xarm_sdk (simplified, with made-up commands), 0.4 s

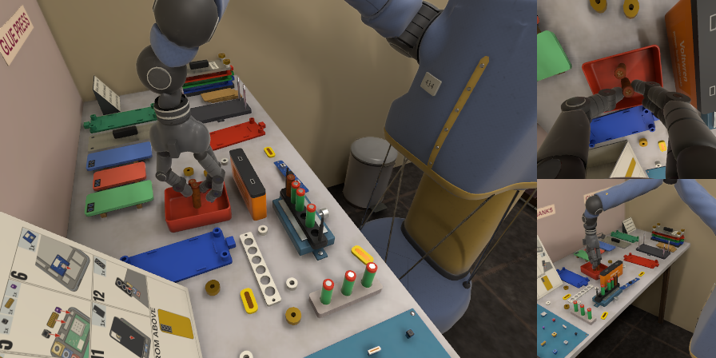R 823 5 76, -1 0 -100, -92 40 0, 20, tips 0 -15 176, 15 16 179, -15 39 178. Camera 842 524 530, -26 -70 -66, -93 37 -2
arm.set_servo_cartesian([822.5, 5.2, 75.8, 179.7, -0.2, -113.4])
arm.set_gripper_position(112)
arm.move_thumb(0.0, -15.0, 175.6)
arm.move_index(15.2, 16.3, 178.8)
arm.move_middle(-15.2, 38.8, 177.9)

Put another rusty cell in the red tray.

arm.set_servo_cartesian([822.5, 5.4, 64.5, 179.9, -0.1, -113.5])
arm.set_gripper_position(29)
arm.move_thumb(0.0, -4.5, 171.6)
arm.move_index(15.2, -2.5, 171.3)
